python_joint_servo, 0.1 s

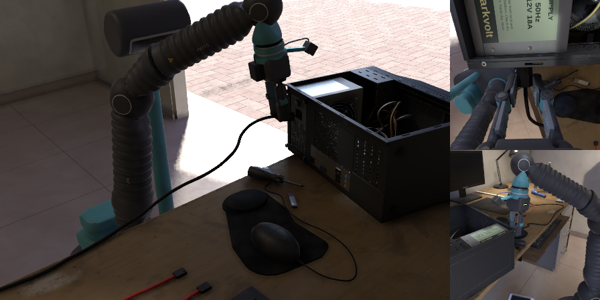R joints -34 0 63 6 110 -39, 375 239 126, 4 14 -99, 97 -26 0, 23. Torso joints 91. Camera 1111 -455 546, -72 53 -45, 61 79 -6
arm.servo_j([-0.592, 0.008, 1.092, 0.103, 1.924, -0.673])
arm.gripper.move(0.023)
torso.move(0.091)

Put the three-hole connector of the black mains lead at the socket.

arm.servo_j([-0.599, 0.023, 1.073, 0.098, 1.942, -0.665])
arm.gripper.move(0.000)
